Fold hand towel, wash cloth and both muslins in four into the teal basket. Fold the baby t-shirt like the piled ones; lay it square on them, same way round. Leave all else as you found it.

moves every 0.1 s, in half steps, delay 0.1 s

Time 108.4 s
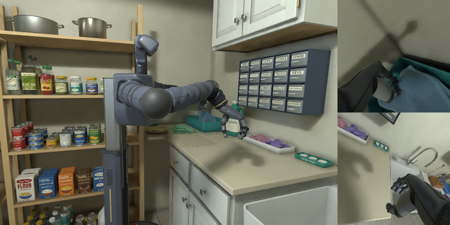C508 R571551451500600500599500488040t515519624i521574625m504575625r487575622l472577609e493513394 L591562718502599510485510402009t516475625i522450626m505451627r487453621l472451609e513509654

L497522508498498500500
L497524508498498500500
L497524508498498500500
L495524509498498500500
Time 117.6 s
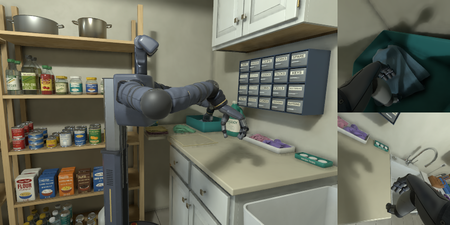C508 R571551451500600500599500488040t515519624i521574625m504575625r487575622l472577609e493513394 L596587677500600500504500400050t515486624i521420626m504420625r488420622l472417609e519515651

hold
L500504500
hold
L500506500m500499500
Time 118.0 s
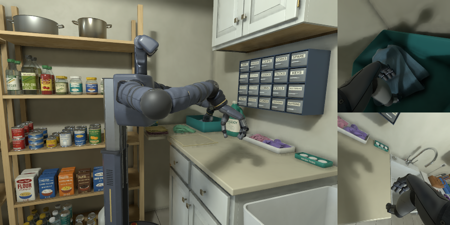C508 R571551451500600500599500488040t515519624i521574625m504575625r487575622l472577609e493513394 L596588677500600500504500400050t515486624i521420626m504420625r488420622l472417609e519515651

L500506500
L500506500
L500506500
L500508500i500500499
hold
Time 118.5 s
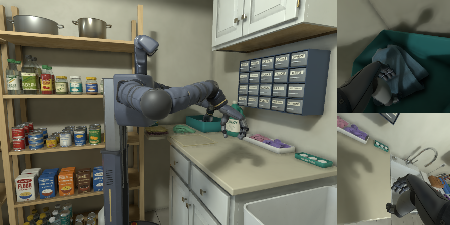C508 R571551451500600500599500488040t515519624i521574625m504575625r487575622l472577609e493513394 L596588677500600501504501400050t515486624i521420625m504420625r488420622l472417609e519515651

L500508500498500500500
Lt501501500
hold
Li500500501
hold
Lt500502501
hold
Lt500495500i500505500m500504500r500505500l500507500
hold
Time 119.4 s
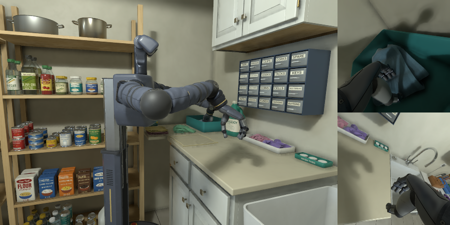C508 R571551451500600500599500488040t515519624i521574625m504575625r487575622l472577609e493513394 L596588677500600500505500400051t515486625i521420625m504420625r488420622l472418609e519515651

Li500505500m500504500r500505500l501507500
L500508498t500496500i500505500m500505500r500505500l501506500
Lt500496500i500505500r500505500l500506500
Lt500496500i500505500m500504500r500505500l500505500
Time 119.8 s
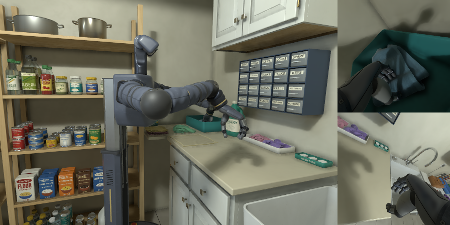C508 R571550451500600500599500488040t515519624i521574625m504575625r487575622l472577609e493513394 L596588678500600501505501400042t515481625i521423626m504424625r488426622l473427609e519515651

Lt500496500i500506500m500505500r500505500l500505500
L500510496t500495500r500505500l500505500
Li500507500m500505500r500505500l500505500
L501508494t499495500i499502500m500505500r500506500l500504500
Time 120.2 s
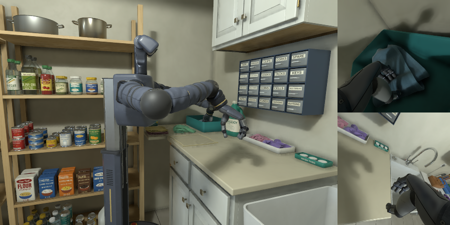C508 R571550451500600500599500488040t515519624i521574625m504575625r487575622l472577609e493513394 L595588678500600501505501400036t516477625i522425626m504426625r488431622l472434609e519515651

Lt499495500m500505500r500506500l500504500
Lt500494500m500506500r500506499l500504500
Lt500494499i500502499m500501499r500507499l500504500
Lt500494499r500507499l500504500
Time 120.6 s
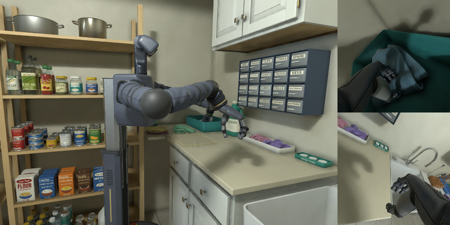C508 R571550451500600500599500488040t515519624i521574625m504575625r487575622l472577609e493513394 L596588678500600501505501400030t515472625i521425626m504428626r488436622l472439609e519515651

Lt500494499l500504500
Lt500496500i500501500m499500500r500506500l500504500
Lt500496500r500506499l500504500
Lt500497500i500501500r500507499l500505500
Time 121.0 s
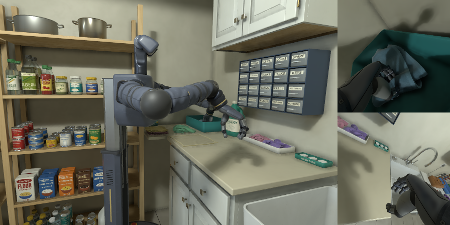C508 R571550451500600500599500488040t515519624i521574625m504575625r487575622l472577609e493513394 L596588678500600501505501400026t515467624i521424626m504427625r487439623l472444609e519515651

Lt500496500r500502499l500505500
Lt500496500l500505500
L500510496t500496500m501500500
Lt500495500i500501500
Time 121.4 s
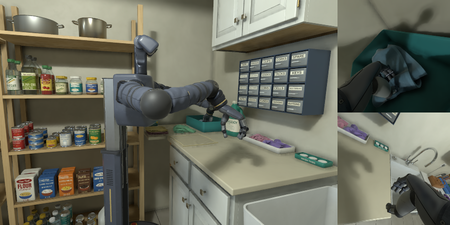C508 R571550451500600500599500488040t515519624i521574625m504575625r487575622l472577609e493513394 L596588678500600501504501400023t516464625i521424626m504427625r487440623l472450609e519515651

L500508496t499495500
Lt499494500i500501500m500499501
Lt499493500
Lt500493499
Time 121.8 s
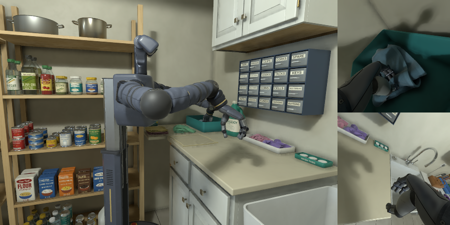C508 R571550451500600500599500488040t515519624i521574625m504575625r487575622l472577609e493513394 L596588678500600501504501400020t515460626i521423626m504426625r487439623l472451609e519515651

L500510498r501497499l500497501
Lt501484494i500510499m500506499r501494499l500481500
Lt503473488i500516497m500509498l501481500
Lt504467483i499521495m500512497
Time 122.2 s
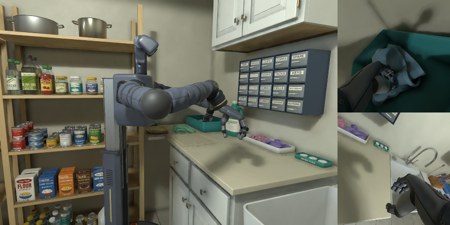C508 R571550451500600500599500488040t515519624i521574625m504575625r487575622l472577609e493513394 L596588678500600501505501400013t515453624i521424626m504426625r488436621l471440610e519515651

L502508498r500499500
Lt504473485r500501500
L500510498
hold
L500508498
Lr500499500
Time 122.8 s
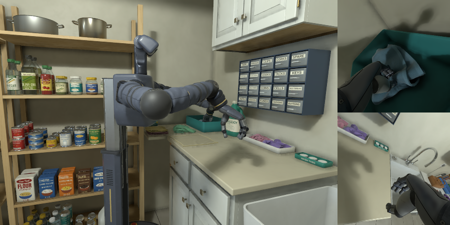C508 R571550451500600500599500488040t515519624i521574625m504575625r487575622l472577609e493513394 L596588678500600501505501400008t515449623i520426625m504427625r488435621l473431609e519515651

hold
L500510498
Lr500501500
Lr500502500
hold
Lr500499500
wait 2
L496494500r500501500
L495478505500502500500r500502500
L491464507
L489456507502502500500r500499500
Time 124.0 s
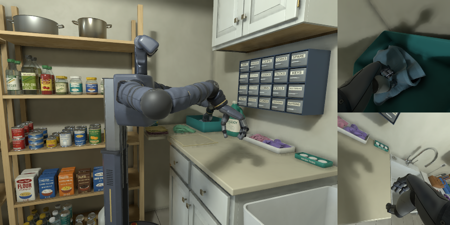C508 R571551451500600500599500488040t515519624i521574625m504575625r487575622l472577609e493513394 L595585678500600501504501400007t515449623i520426625m504427625r488435621l473431609e518515652

L489450507
L491450507502502500500
L493448507502504500500r500502499
L491446507504504501500
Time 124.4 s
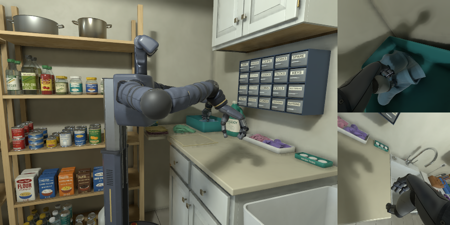C508 R571550451500600500599500488040t515519624i521574625m504575625r487575622l472577609e493513394 L593575680500600503502503400007t515449623i520426625m504427625r488434621l473431609e514512654

L491444505504504500500r500503499
L492442503504504498500
L492440501505510493500r500501500
L492438501507514489500
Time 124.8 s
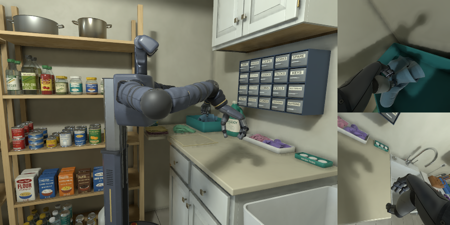C508 R571550451500600500599500488040t515519624i521574625m504575625r487575622l472577609e493513394 L591563681502600506499506400007t515449623i520426625m504428625r487436621l473431609e509510656

L490436501506514487500r500499500
L490436501506516487500
L492438501507516489500
L492438499507516489500r500501500
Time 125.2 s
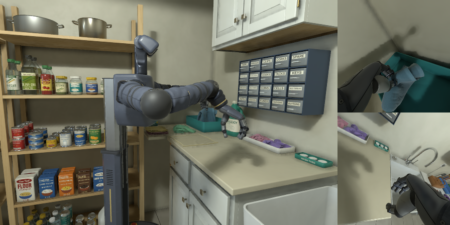C508 R571550451500600500599500488040t515519624i521574625m504575625r487575622l472577609e493513394 L589549682512599510488511401007t516449623i520426625m504428625r487435621l473431609e501508659

L492440499506516487500r500502500
L492442497506514487500
L491444493507512489500r500499500
L494448487509512489500r500498501
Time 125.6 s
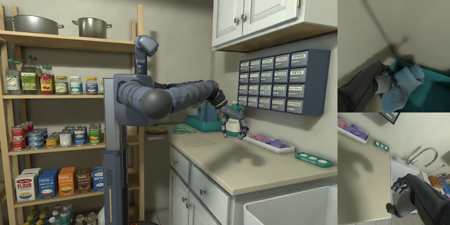C508 R571550451500600500599500488040t515519624i521574625m504575625r487575622l472577609e493513394 L588536681522597513478518404006t516449623i520426625m503428625r487437621l473431609e493507661

L496452480509510489500
L497452472507508489500r501500500
L498454468507508491500
L500458466507510491500
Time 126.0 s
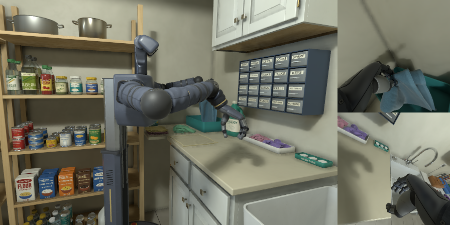C508 R571551451500600500599500488040t515519624i521574625m504575625r487575622l472577609e493513394 L588525677530594517473525407006t517448623i520426625m503428625r488435621l473431609e489506661

L500462464507508493500r500501500
L500464464507508493500
L500468464507508493500t502475486
L500472468505506493500r499499500
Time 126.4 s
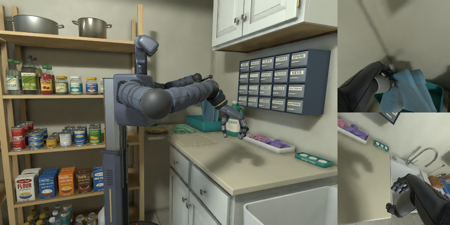C508 R571551451500600500599500488040t515519624i521574625m504575625r487575622l472577609e493513394 L588517669536591520469532410006t517448623i520425625m503428625r488436621l473431609e489506661

L501484480501504496500
hold
L500500500
Lr500501500
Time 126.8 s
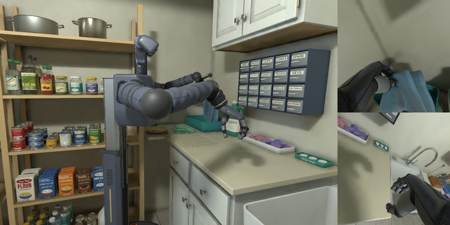C508 R571551451500600500599500488040t515519624i521574625m504575625r487575622l472577609e493513394 L588514666539590520468534412006t517448623i520425625m503428625r487435621l473431609e489506661

hold
hold
Lr500499500
hold
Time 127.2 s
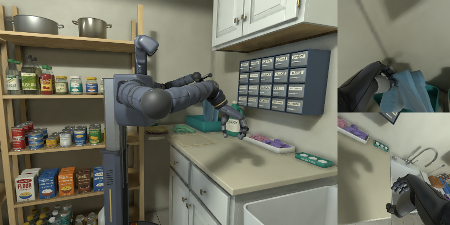C508 R571551451500600500599500488040t515519624i521574625m504575625r487575622l472577609e493513394 L588514666539590520468534412006t517448623i520425625m503428625r487435621l473431609e489506661

hold
Lr501501500
Lr501502500
hold
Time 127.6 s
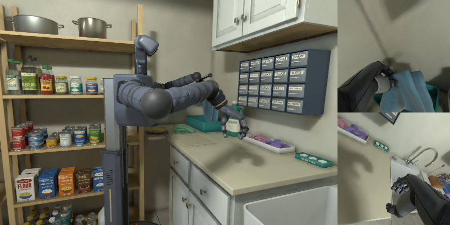C508 R571551451500600500599500488040t515519624i521574625m504575625r487575622l472577609e493513394 L588514666539590520468534412006t517448623i520425625m503428625r488435621l473431609e489506661

Lr500499500
Lr499498500
hold
Lr500501500
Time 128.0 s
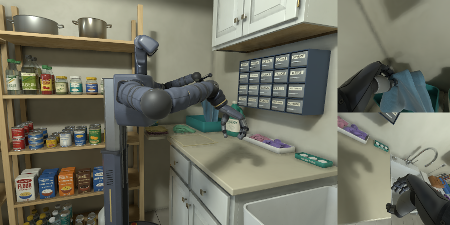C508 R571551451500600500599500488040t515519624i521574625m504575625r487575622l472577609e493513394 L588514666539590520468534412006t517448623i520425625m503428625r488434621l473431609e489506661

Lr500502500
hold
Lr500499500
Lr500498500
hold
Lr500501500
Lr500503499
L500498498502500498500
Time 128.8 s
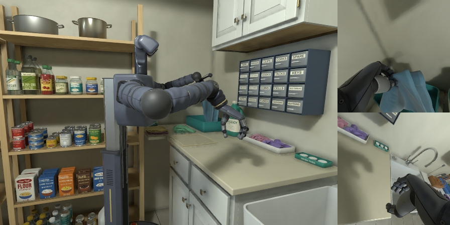C508 R571551451500600500599500488040t515519624i521574625m504575625r487575622l472577609e493513394 L588514666539590520468534412006t517448623i520425625m503428625r487435621l473431609e489506661

L499486492r501500500
L498470482501500496500r500499501
L499460474501502492500
L499460472501502492500
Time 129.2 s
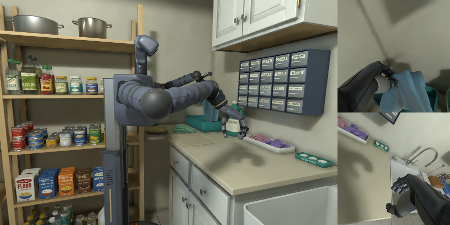C508 R571550451500600500599500488040t515519624i521574625m504575625r487575622l472577609e493513394 L588510663541589521469535412006t517448623i520425625m503428625r488435621l473431609e490506661

L500464468501502492500r500499500
L502472464501502492500r500498500
L503484457499502494500r500499500
L502494451r500501500
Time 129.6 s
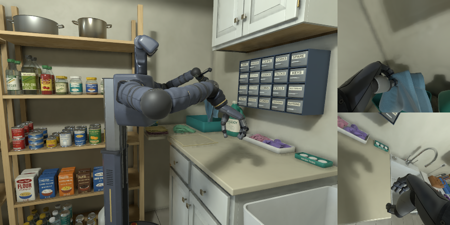C508 R571551451500600500599500488040t515519624i521574625m504575625r487575622l472577609e493513394 L588504656547586521469537412006t517448622i520425625m503428625r487434621l473431609e493506661

L505500445496502500500r500503499
L506500439496502500500r500502499
L508500435496502500500r500499500e541492487
L507502431496502500500r500499500e542488485
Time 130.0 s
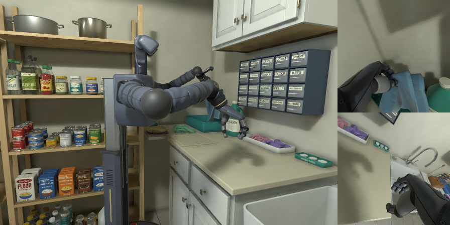C508 R571550451500600500599500488040t515519624i521574625m504575625r487575622l472577609e493513394 L590503644547586518468535412006t517448623i520425625m503428625r487436621l473431609e500505659

L506502433496502500500r500501500e542490485
L506502439496502500500e540492485
L506502449496502500500
L505504457496502500500r500499500
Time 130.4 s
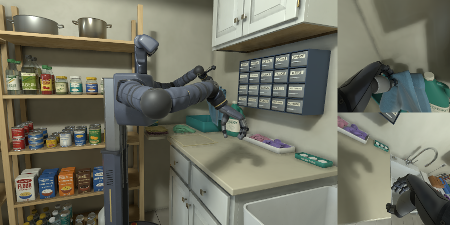C508 R571551451500600500599500488040t515519624i521574625m504575625r487575622l472577609e493513394 L591504630547587515467533411006t517448623i520425625m503428625r487436621l473431609e510503656

L502512466492500503500
L501522474491494505500
L502534482491492507500r500501500
L502544486491492507500e509500495
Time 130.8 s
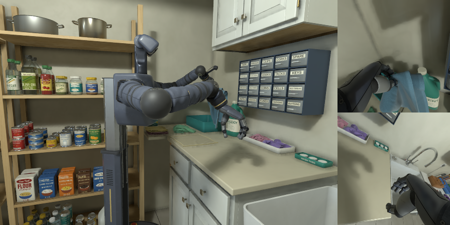C508 R571550451500600500599500488040t515519624i521574625m504575625r487575622l472577609e493513394 L592508623545589511469527409006t517448623i520425625m503428625r487435621l473431609e516502653

L502548488491492505500e506502497
L501544492490492503500r500499500e504504498
L499530494
L500512498
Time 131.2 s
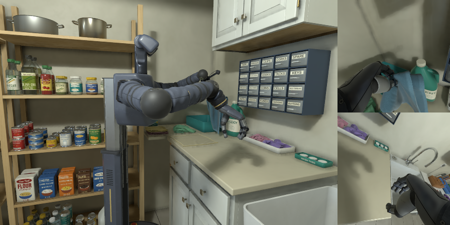C508 R571551451500600500599500488040t515519624i521574625m504575625r487575622l472577609e493513394 L592518620541591507473520406006t517448623i520426625m503428625r487435621l473431609e517503652

Lr500502500
hold
hold
Lr500498500
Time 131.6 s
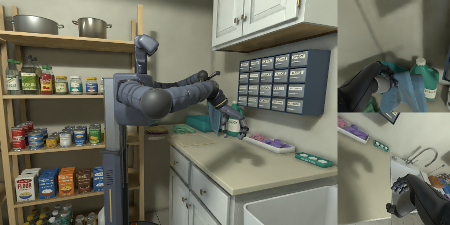C508 R571551451500600500599500488040t515519624i521574625m504575625r487575622l472577609e493513394 L592519620541591507473519406006t517448623i520426625m503428625r487436621l473431609e517503652

Lr500497501
L499504508498498502500r500498500
L496510517498494502500r500501500
L495516525499492504500
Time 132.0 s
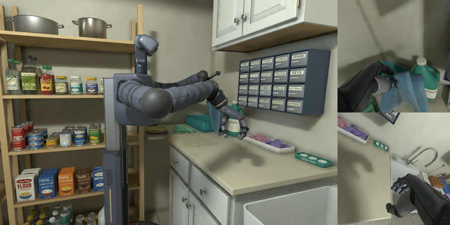C508 R571551451500600500599500488040t515519624i521574625m504575625r487575622l472577609e493513394 L592519621540592507474519405006t517448623i520426625m503428625r487434621l473431609e517504653

L495520527499492504500r501502499
L496520529499492504500r501500500
L496520529499492504500
L496522529497490504500r500501500
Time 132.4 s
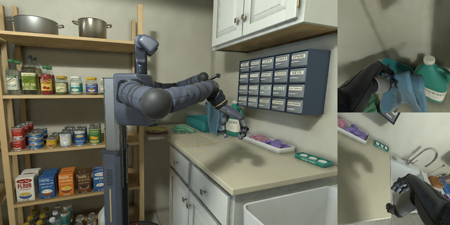C508 R571551451500600500599500488040t515519624i521574625m504575625r487575622l472577609e493513394 L591524627536593508479517404006t516448623i520426625m503428625r488435621l473431609e514504654

L496522531497490504500r500501500
L496522533499490504500
L496524535499490504500r500499500
L496524535497490504500
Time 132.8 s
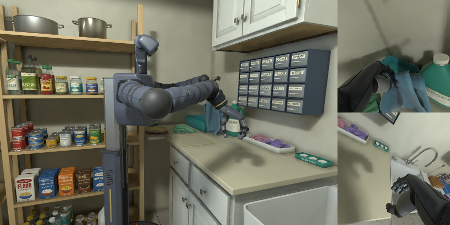C508 R571551451500600500599500488040t515519624i521574625m504575625r487575622l472577609e493513394 L590529634533594509486514402006t516448623i520426625m503428625r488435621l473431609e511505655

L497524537497490506500
L497524537499490506500r500502500
L498526536499492504500
L499526538496492502500r500501500
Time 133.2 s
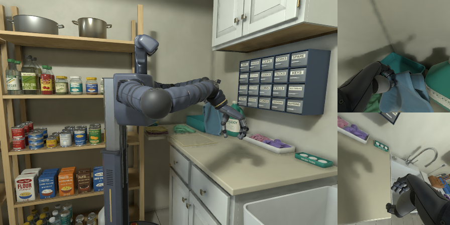C508 R571551451500600500599500488040t515519624i521574625m504575625r487575622l472577609e493513394 L589534642528596510492512401006t516448623i520426625m504428625r488435621l473431609e508506656

L497526541496492502500r500498500
L499526542497490504500
L499526542497490504500r500499500
L501526542497492504500r500503499
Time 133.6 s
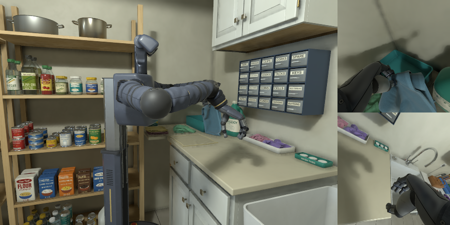C508 R571550451500600500599500488040t515519624i521574625m504575625r487575622l472577609e493513394 L589540651525597508499509400006t515448623i520426625m504428625r488433621l473431609e505507657

L501526542497492504500t504474486i500519496m501511497r500504499
L501528542497492504500
L499528544498490502500l500501500
L499528544498490502500t504473485i499519495r500502500
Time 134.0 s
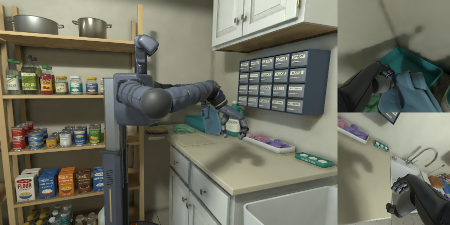C508 R571551451500600500599500488040t515519624i521574625m504575625r487575622l472577609e493513394 L589546660521598507504506400006t515448623i521426626m504428626r488436621l473431609e504507658

L499528544497492504500
L499526544497492504500r500501500
L499528544497490504500r500499500
L499530542496492502500
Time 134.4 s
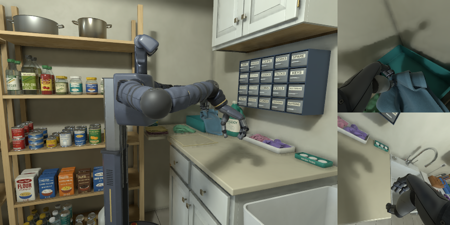C508 R571551451500600500599500488040t515519624i521574625m504575625r487575622l472577609e493513394 L589553670518598506511504401006t515448623i521426626m504428626r488437621l473432609e504508658

L499528542498492502500
L497530543498492502500r500502499
L499532540498494502500
L499532540500496500500
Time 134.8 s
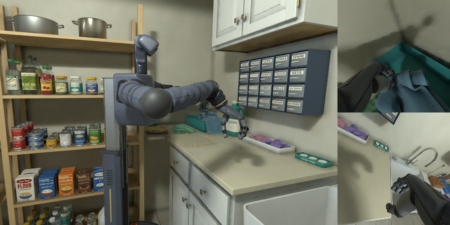C508 R571551451500600500599500488040t515519624i521574625m504575625r487575622l472577609e493513394 L589559679515599505517502401006t514448623i521427626m504428626r488436621l473432609e505508658

L499532542500494500500r500502500
L497530543500494502500
L497530541500494502500
L497530539498494500500r500499500
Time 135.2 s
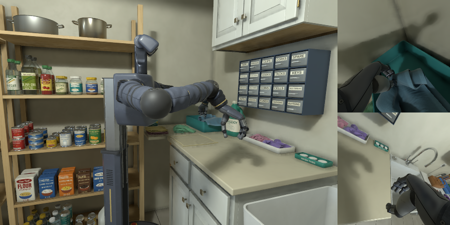C508 R571551451500600500599500488040t515519624i521574625m504575625r487575622l472577609e493513394 L588566688514599505520502402006t514448623i521427626m504428626r487437621l473432609e506509657

L497528537498494500500
L493526537500494500500
L493524539500494500500r500502500
L491520539
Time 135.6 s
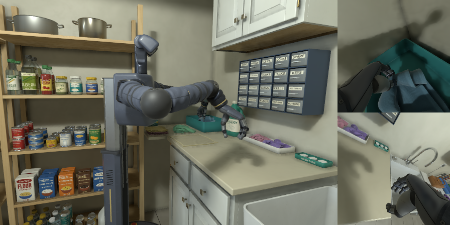C508 R571551451500600500599500488040t515519624i521574625m504575625r487575622l472577609e493513394 L587573697513599504525501403006t514448623i521427626m504428626r487436621l473432609e508511657

L489518538500498500500
L489518538r500499500
L489516538r500498500
L489514538502498498500e500496500
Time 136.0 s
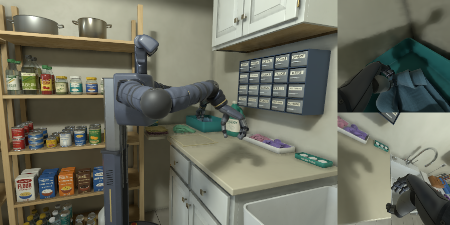C508 R571551451500600500599500488040t515519624i521574625m504575625r487575622l472577609e493513394 L585577705513599504526501403006t514448623i521427626m504428626r487436621l473432609e509512656

L488514536r500502499
L488512536r501504499
L488512536500500498500
L488510534r500501500
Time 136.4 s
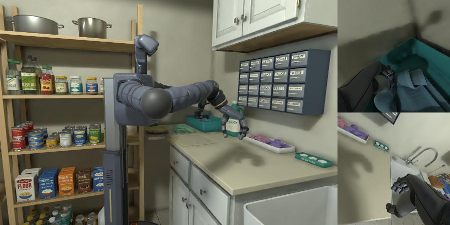C508 R571551451500600500599500488040t515519624i521574625m504575625r487575622l472577609e493513394 L583580713514599505527501404006t514448623i521427626m504428626r488437621l473432609e510512656

L488510532502498498500
L490508532
L490506532r500499500
L493504521
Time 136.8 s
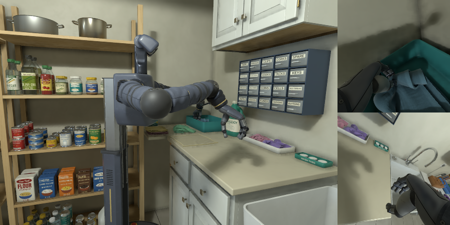C508 R571551451500600500599500488040t515519624i521574625m504575625r487575622l472577609e493513394 L581582720516599505527501404006t514448623i521427626m504428626r487436621l473432609e511513655

Lr500501500
Lr500502499
hold
Lr500501500
L503494492r501502500
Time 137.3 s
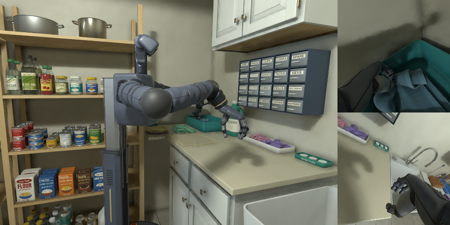C508 R571551451500600500599500488040t515519624i521574625m504575625r487575622l472577609e493513394 L580582722516599505527501404006t514448623i521427626m504428626r487436621l473432609e512514655

L507484479500500502500
L510474468r501500500
L511472462500498504500r500499500
L513472458501498506500
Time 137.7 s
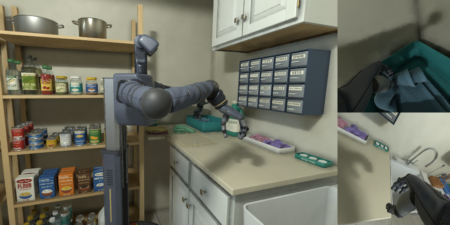C508 R571551451500600500599500488040t515519624i521574625m504575625r487575622l472577609e493513394 L581579717514599506528502404006t514448623i521427626m504428626r488436621l473432609e510512655

L517470456501500506500r500501500
L516470454500500504500r500502499
L516470452500500504500
L514470452501500506500r500501500
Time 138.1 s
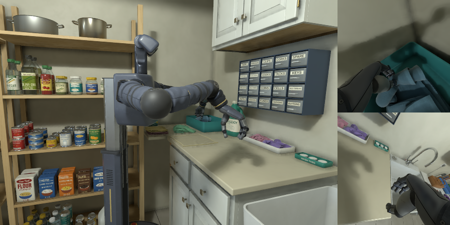C508 R571551451500600500599500488040t515519624i521574625m504575625r487575622l472577609e493513394 L585572707511599507528503404006t514448623i521427626m504427626r488436621l473432609e510511656

L516470452501500508500r500501500
L516472452501500510500
L518474449501500510500r500501500
L516476452503500510500
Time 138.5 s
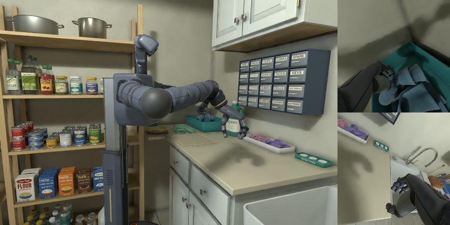C508 R571551451500600500599500488040t515519624i521574625m504575625r487575622l472577609e493513394 L588566697505600508528506404006t514448623i521427626m504427626r488436621l473432609e512510655

L514478454503500508500r500500499
L511480460501500508500r500499500e519492492
L510482465501500506500r500501500
L507488475500498504500r500503499
